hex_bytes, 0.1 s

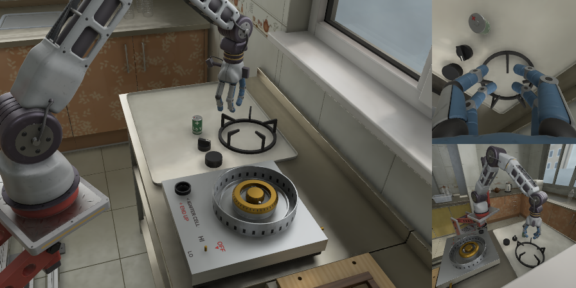R 64 656 1115, 0 100 -1, 45 1 89, 43, tips 19 -34 147, 18 24 147, -18 22 147, -18 -22 147. Base. Camera 775, 2 59 81, 100 -3 0

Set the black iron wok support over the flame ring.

80F81580F800800800C3D8008267F38007F17F3800800800800800800800800800
